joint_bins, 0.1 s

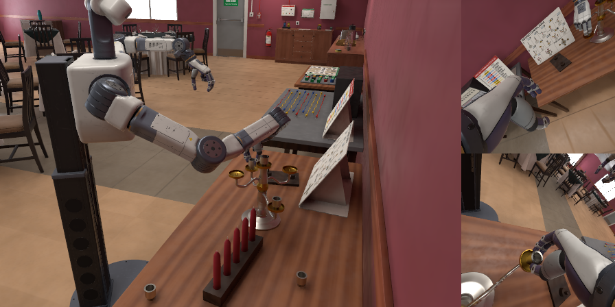R joints 58 14 -47 63 83 -98 -81, 572 -57 181, 0 0 -100, -49 87 0, 22, tips 14 28 124, 23 66 125, 6 64 126, -11 43 56, -22 42 51. L joints 39 104 -33 120 106 -54 -4, 430 400 373, 0 0 -100, -91 42 0, 55, tips 15 -12 125, 24 -82 125, 6 -82 126, -10 -40 66, -21 -39 59. Torso joints 720. Base. Camera 223 -1291 769, 19 90 -40, 98 -20 2

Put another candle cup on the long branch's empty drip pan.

128 128 128 128 128 128 128 19 128 128 128 128 128 128 128 128 128 128 128 128 128 128 128 128 128 128 128 128 128 128 147 128 128 128 128 128 128 128 128 128 128 128 128 128 128 128 128 128 128 128
